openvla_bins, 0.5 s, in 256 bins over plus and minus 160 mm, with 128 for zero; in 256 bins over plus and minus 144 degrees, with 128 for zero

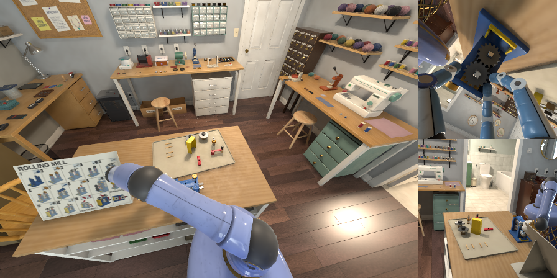R -203 240 726, 83 34 45, -17 -61 77, 42, tips 0 -60 146, 12 6 147, -11 7 147. Base. Camera 784, 0 -70 -72

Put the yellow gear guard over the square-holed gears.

116 71 131 140 128 141 76 128 128 128 128 128 128 128 128 128 128 128 128
